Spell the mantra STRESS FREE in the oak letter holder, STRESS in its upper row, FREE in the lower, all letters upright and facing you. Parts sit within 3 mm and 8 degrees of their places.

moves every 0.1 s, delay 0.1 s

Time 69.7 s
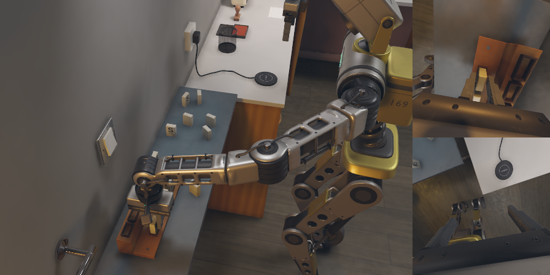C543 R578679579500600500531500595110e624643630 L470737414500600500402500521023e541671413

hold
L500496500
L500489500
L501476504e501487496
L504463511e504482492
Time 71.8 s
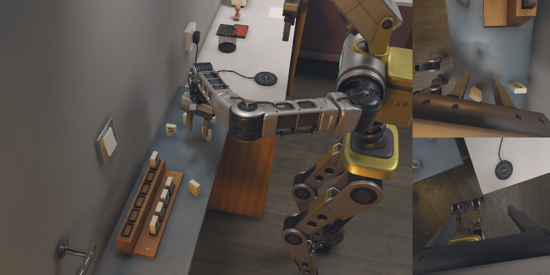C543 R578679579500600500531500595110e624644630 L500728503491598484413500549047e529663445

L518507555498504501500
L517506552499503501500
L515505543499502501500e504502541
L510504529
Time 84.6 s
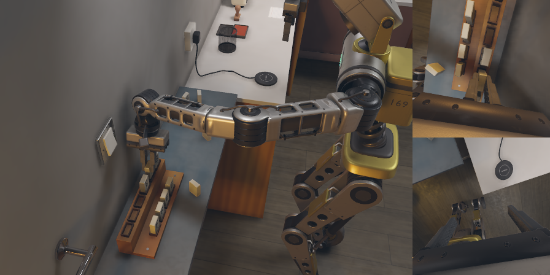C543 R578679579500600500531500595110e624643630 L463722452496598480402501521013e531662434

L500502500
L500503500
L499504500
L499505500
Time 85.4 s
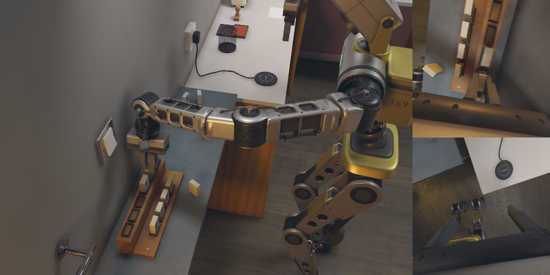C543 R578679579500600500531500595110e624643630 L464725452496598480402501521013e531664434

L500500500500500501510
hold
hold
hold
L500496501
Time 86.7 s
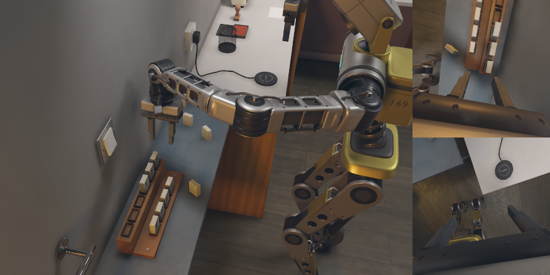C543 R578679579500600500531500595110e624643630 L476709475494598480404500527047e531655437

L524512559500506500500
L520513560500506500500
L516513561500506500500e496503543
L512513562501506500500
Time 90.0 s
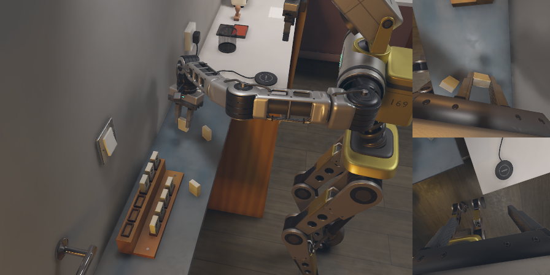C543 R578679579500600500531500595110e624643630 L484729507487598483419499559032e528664456

L491482444500523499500e505488442
L490483444500524500500e509488446
L490483444500524500500
L490483444499523500500
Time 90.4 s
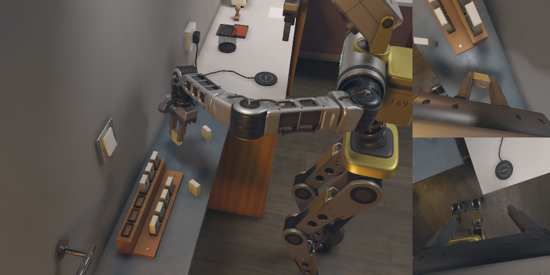C543 R578679579500600500531500595110e624643630 L480722483482598489444499583032e532659432

L489482445499523500500
L488483445499524499500
L487482445500524499500
L487482445500524500500e520496470
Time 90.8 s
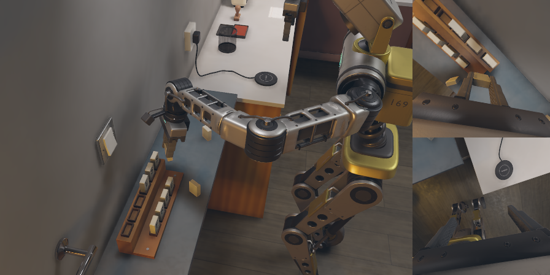C543 R578679579500600500531500595110e624643630 L475714459480598495476500597032e540658415

L486483445499524500500
L484483447499522500500
L481485452500520500500
L476491464500516500500
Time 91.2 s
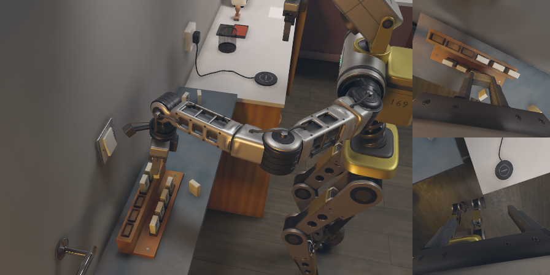C543 R578679579500600500531500595110e624643630 L468707437480598502508499600032e545657407

L473502477499512500500
L477520489499507501500
L484534495499504501500
L491534497
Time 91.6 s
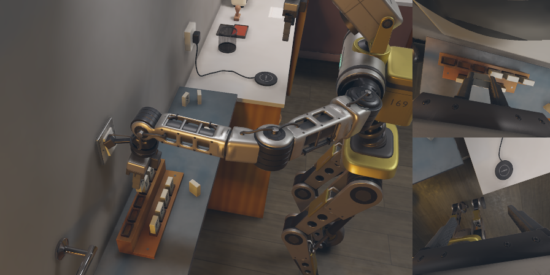C543 R578679579500600500531500595110e624643630 L459714430480598504520500598032e541661414

L496524499500501500500
L499512501
hold
hold
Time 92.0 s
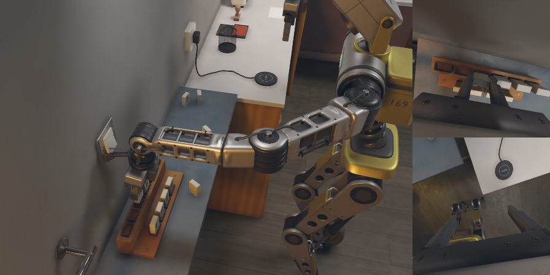C543 R578679579500600500531500595110e624643630 L458720430480598504521500598032e540664415

hold
L500503500
L500505500e500498501
L500505500
L500503500
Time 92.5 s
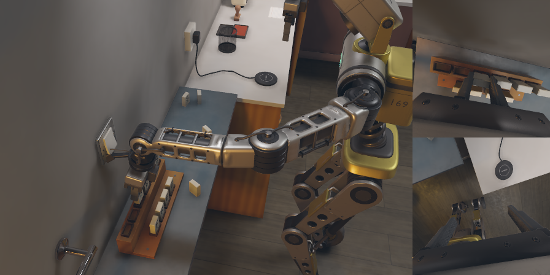C543 R578679579500600500531500595110e624643630 L458722430480598504521500598032e540663415

L500503501
L500503500
L500503500
L500503500
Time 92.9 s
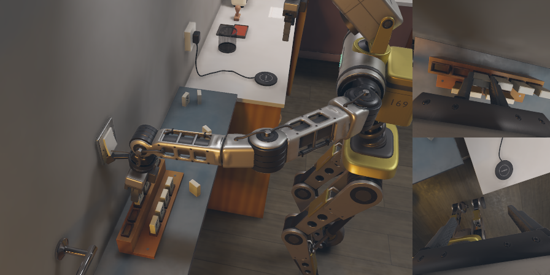C543 R578679579500600500531500595110e624643630 L458723430480598504521500598032e540664415

L500504500
L500504500
hold
hold
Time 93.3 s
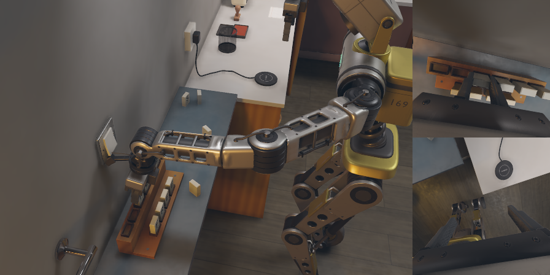C543 R578679579500600500531500595110e624643630 L458724430480598504521500598032e539664415

L500500500
hold
L500500500500500500510
L500500500500500500507
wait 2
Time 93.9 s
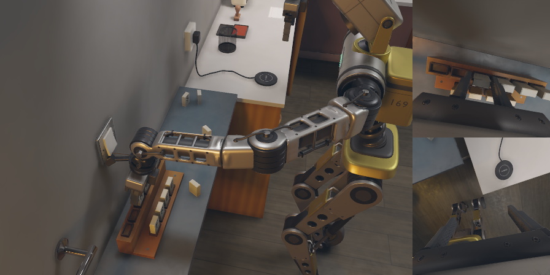C543 R578679579500600500531500595110e624643630 L458724430480598504521500598039e539664415

L500499500
L500492500
L500483500
L501471501
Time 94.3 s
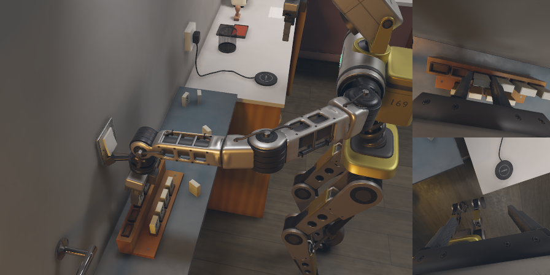C543 R578679579500600500531500595110e624643630 L458722430480598504521500598039e540663415

L502465505500500500508
L505474518
L509488533500499501500
L513500547500498502500e501494499
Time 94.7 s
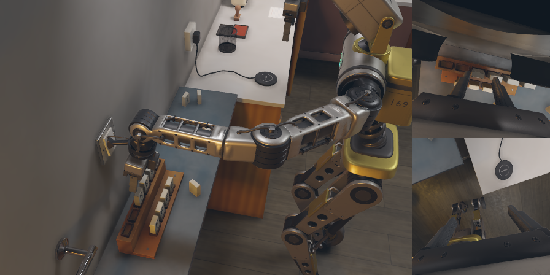C543 R578679579500600500531500595110e624643630 L459711435480598504521500598047e540659414

L516506555500497502500
L517508559501496502500
L517509560501496503500
L517509559501496503500
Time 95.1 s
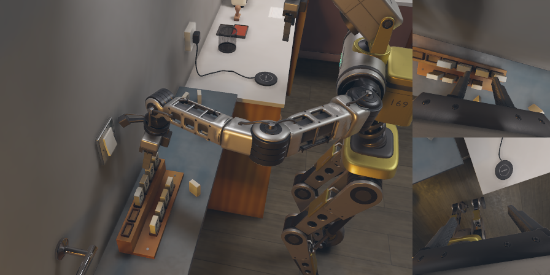C543 R578679579500600500531500595110e624643630 L466713459476597504516500599047e539658417

L517508559501495503500e489496522
L517508559501495504500
L517507559501495504500
L517508559501496503500
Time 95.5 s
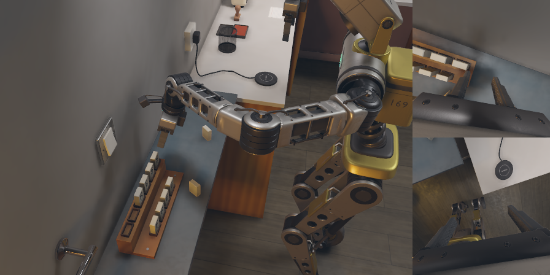C543 R578679579500600500531500595110e624644630 L473716481471596502510500599047e535657425

L516508559500496503500
L517508559500495503500e490499544
L517508558501495503500
L516507558501495504500
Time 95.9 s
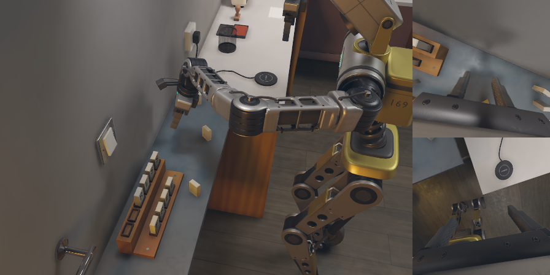C543 R578679579500600500531500595110e624643630 L481720510466594500502500600047e529658447

L517509558500496504500
L517508559500496504500e503505557
L517508559500496503500e509504558
L517507558500496503500
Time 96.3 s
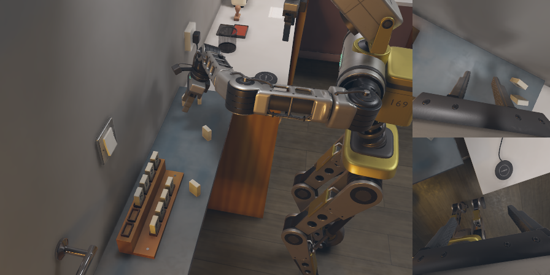C543 R578679579500600500531500595110e624644630 L488723535461592498496500600047e530661471

L517507557500497503500
L516507554
L514509546500499501500
L509511529
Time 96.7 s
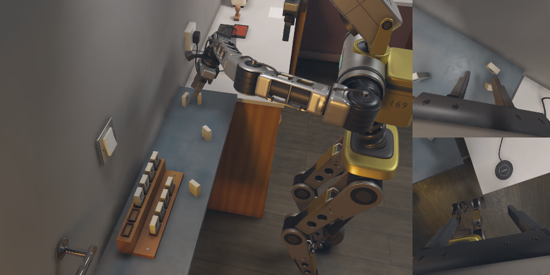C543 R578679579500600500531500595110e624644630 L495727558458591496492500600047e541667495

L504511514
L500507504
hold
hold
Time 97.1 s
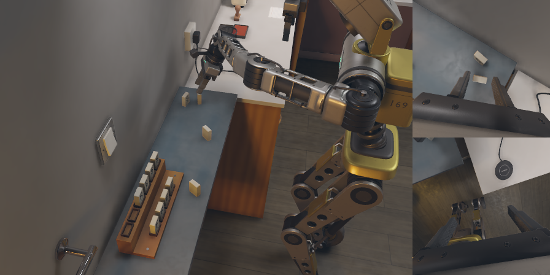C543 R578679579500600500531500595110e624644630 L497730564458591496491501600047e544669499

hold
L499505500
L499511500
L500516500
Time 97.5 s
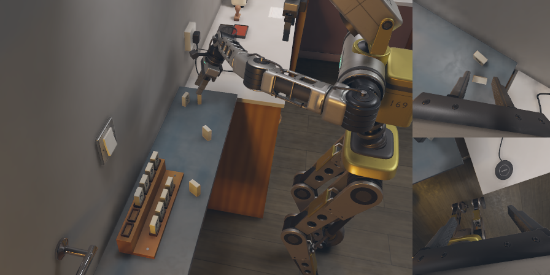C543 R578679579500600500531500595110e624644630 L497732564458591496491500600047e544670499

L500517500e503507502
L501515500e503506502
L500511500e503505501
L500507500e502504500
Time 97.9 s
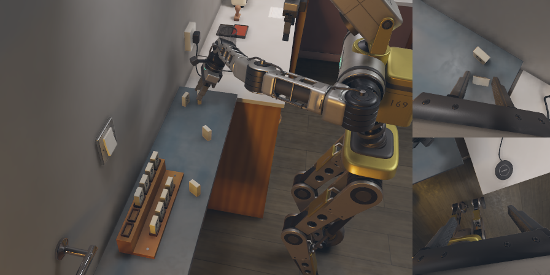C543 R578679579500600500531500595110e624644630 L497738564458591496491501600047e545673500

L500505500500500500476e501503500
Le500501499
hold
hold
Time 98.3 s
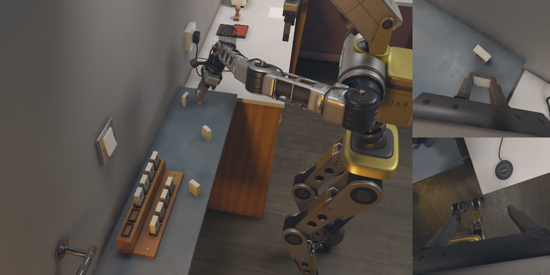C543 R578679579500600500531500595110e624644630 L497740564458591496491500600032e545674501

L500498499
L499493494
L497488487
L494484471
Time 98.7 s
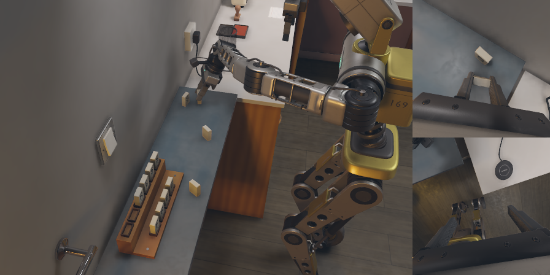C543 R578679579500600500531500595110e624644630 L496737561458590496491500600032e542672497

L491482455500501500500e470479450
L489482444e471477438
L489483440500502499500e479478436
L488484439500503499500
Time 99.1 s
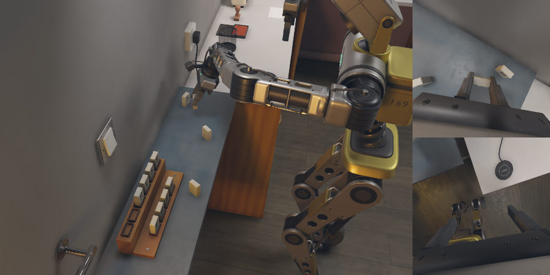C543 R578679579500600500531500595110e624643630 L492730540457590497493500600032e531663473

L488484438500504500500
L488484438500504500500
L488485438499504500500e503489441
L488485439499504499500e509488442
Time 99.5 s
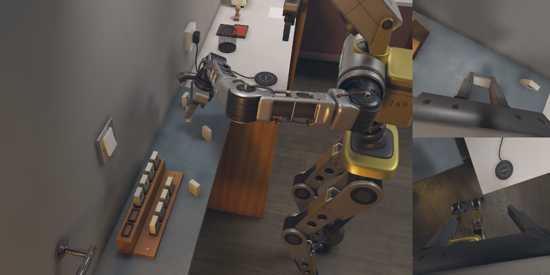C543 R578679579500600500531500595110e624643630 L487723513457590500499500600032e529658445

L488484439499504499500e513492445
L489485439500504500500e518495445
L488484439500504500500e521497449
L488484439500504500500e524498453
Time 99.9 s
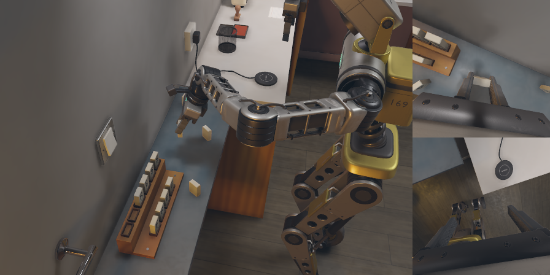C543 R578679579500600500531500595110e624643630 L482716487458591503506500600032e537655422

L487484440499503500500e526500457
L487485440499503500500e526501463
L486484440500504500500
L486485440500504500500
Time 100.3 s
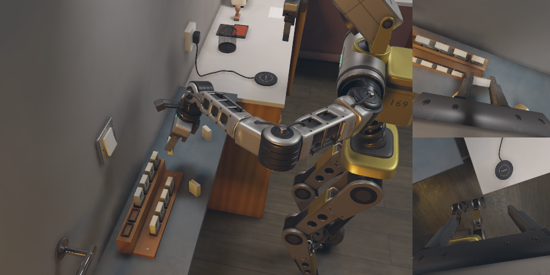C543 R578679579500600500531500595110e624643630 L477710464458591505511500599032e545655408

L485484440499504500500
L484485441499504500500
L482484442500504500500
L478485445500504500500e503498497
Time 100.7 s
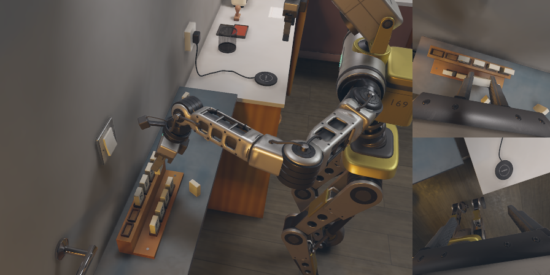C543 R578679579500600500531500595110e624643630 L469702436458591508517499599032e555658397

L475489452499503500500e496495504
L472501466499502500500
L473517479
L479535488499501501500
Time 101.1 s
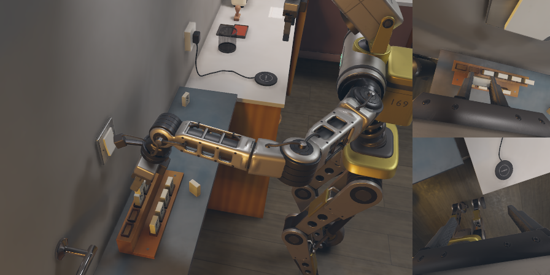C543 R578679579500600500531500595110e624643630 L458703420459591509520499598032e551657401

L488547494
L495541497
L499527500
L500512501
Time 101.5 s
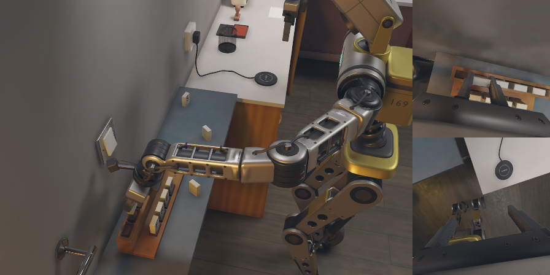C543 R578679579500600500531500595110e624643630 L455719418458591509521500598032e549663403

L500504501
hold
hold
L500503500
L500506500
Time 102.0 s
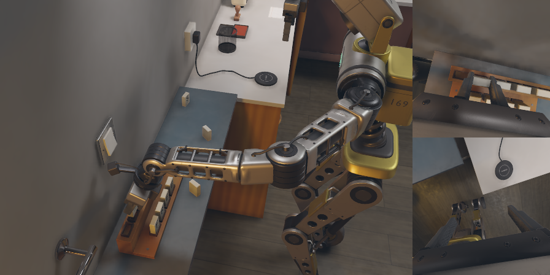C543 R578679579500600500531500595110e624643630 L455720418458591509521500598032e549663403

L500506500
L500504501
L500502501
L500502500
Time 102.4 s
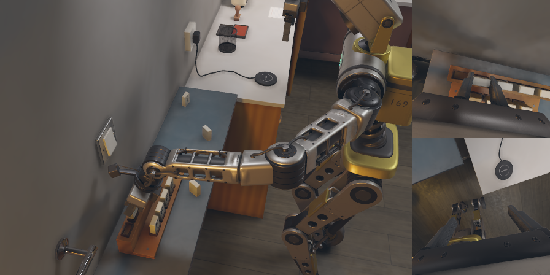C543 R578679579500600500531500595110e624643630 L455722418459591509521500598032e548664403

L500503500
L500504500
L500504500
L500504500
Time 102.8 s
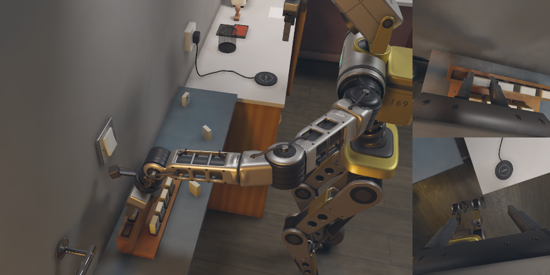C543 R578679579500600500531500595110e624643630 L455724418458591509521500598032e548664404

hold
hold
hold
L500500499500500500510
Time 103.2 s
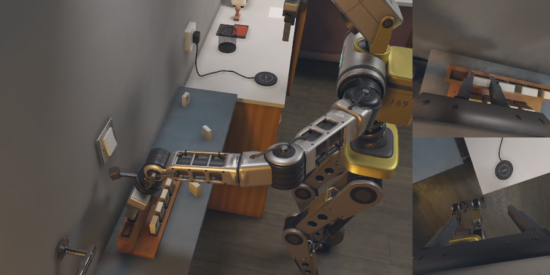C543 R578679579500600500531500595110e624643630 L455724418458591509521500598032e548665404

L500500499500500500507
hold
hold
L500496500
L500488500e501493500
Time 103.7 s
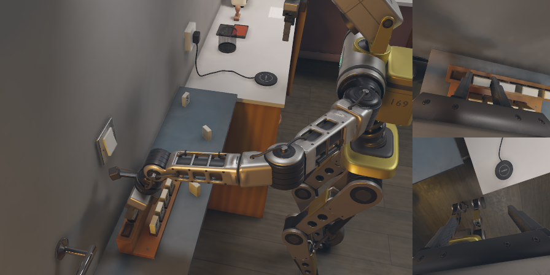C543 R578679579500600500531500595110e624643630 L455724418458591509521500598039e548665404

L501474501e503488498
L503458502e503485497
L508451504500500500508
L514453508
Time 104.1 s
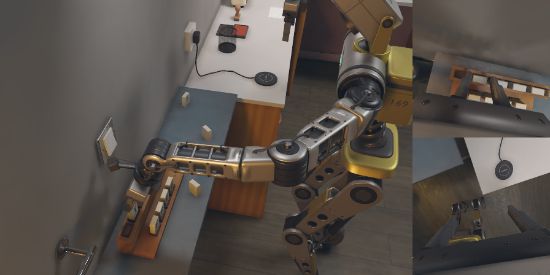C543 R578679579500600500531500595110e624643630 L455714418458591509521500598039e549660403

L520469516500501499500
L523489526
L523504538500502500500
L520511550500502500500
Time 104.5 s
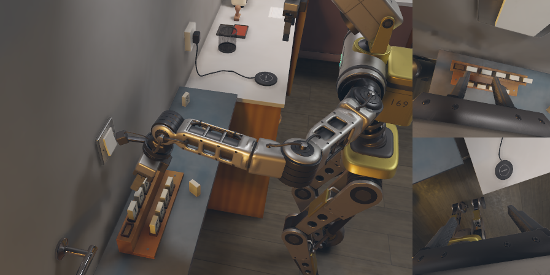C543 R578679579500600500531500595110e624643630 L464701427459591509522500598047e555657398

L516513558500503500500e493496507
L512514560500503500500
L510513560501503500500
L510514561501503499500
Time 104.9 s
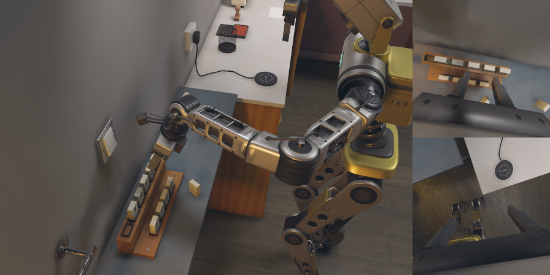C543 R578679579500600500531500595110e624643630 L470705448459590510525501597047e552656401

L509514561500503499500e477495528
L508514561500503500500
L507513560500503500500
L507513560501503500500
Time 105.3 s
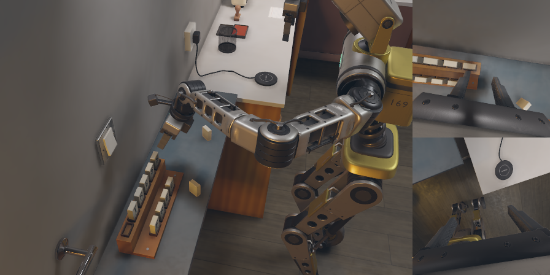C543 R578679579500600500531500595110e624643630 L475712478460591512530501595047e539655416

L507513560501503500500e480500540
L507513561500503500500e481500546
L507513561500503500500e484503547
L507513561500503500500e487506550
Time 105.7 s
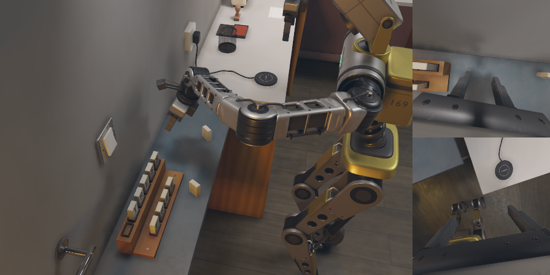C543 R578679579500600500531500595110e624643630 L478718504461591514534500594047e531656436

L506513560500503500500e491507551
L506513560500503501500e494511554
L507513561501503501500e499510553
L507513561
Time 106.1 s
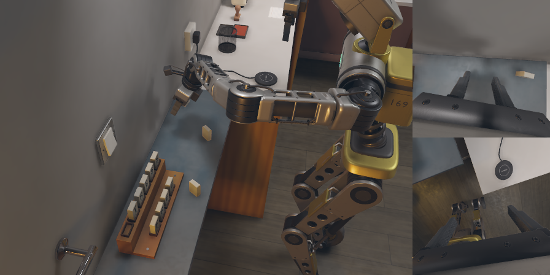C543 R578679579500600500531500595110e624643630 L481724530461591515538501592047e529660459

L506513559500502500500
L506513556
L505510545
L503506531
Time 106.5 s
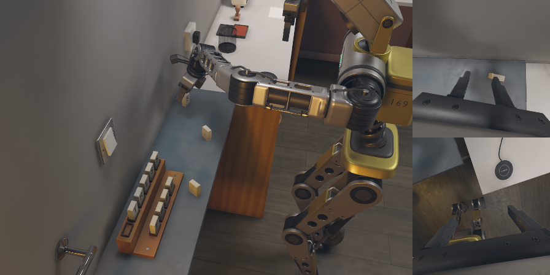C543 R578679579500600500531500595110e624643630 L484729555462591516540500592047e534667483

L501503516
L500501506
L499500501
hold
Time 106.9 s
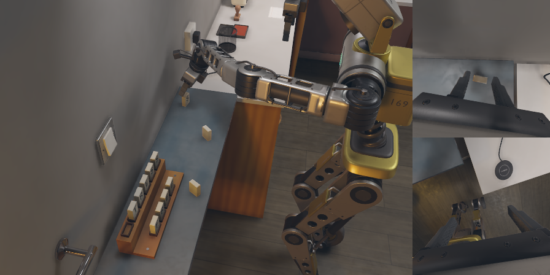C543 R578679579500600500531500595110e624643630 L484730561461591516540500592047e537668488

hold
hold
hold
L499500499
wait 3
L500505500
